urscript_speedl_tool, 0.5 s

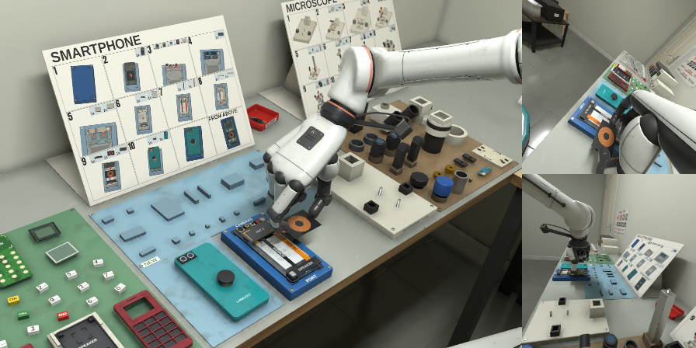R 144 683 845, 1 100 0, -75 1 -66, 34, tips 22 28 162, 22 104 163, 9 63 91, -14 60 82, -31 58 74. Base. Camera 740, 6 57 82, 99 -11 0

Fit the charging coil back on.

speedl(in_tool([0.029, 0.096, 0.021, 0.00, 0.00, 0.00]), a=5)
rq_move(220)
set_thumb([0.000, 0.000, 0.000])
set_index([0.000, 0.000, 0.000])
set_middle([0.000, 0.000, 0.000])
set_ring([0.000, 0.000, 0.000])
set_little([0.000, 0.000, 0.000])
set_base([0.000, 0.000, 0.000])
